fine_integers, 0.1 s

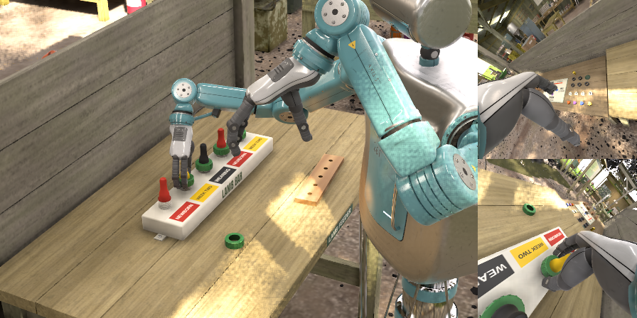R 487 -442 76, 0 0 -100, 42 91 0, 52, tips 15 13 125, 24 80 125, 6 80 125. L 459 250 530, 0 0 -100, -100 0 0, 96, tips 15 12 123, 21 -106 124, 4 -106 125. Base. Camera 764 1272 1087, -21 -85 -48, -97 25 -2
48670,-44185,7646,-6809,-30665,-8,5243,1509,1287,12468,2367,8017,12528,649,8044,12541,45859,25035,52970,22209,-22197,50,9600,1519,1199,12309,2118,-10566,12424,410,-10620,12530,0,0,0

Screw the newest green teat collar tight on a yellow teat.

48670,-44185,7646,-7210,-30573,-8,4403,1509,1787,12468,2367,7517,12528,649,7544,12541,45840,25039,52982,22209,-22199,53,9600,1519,1199,12309,2118,-10566,12424,410,-10620,12530,11,10,2
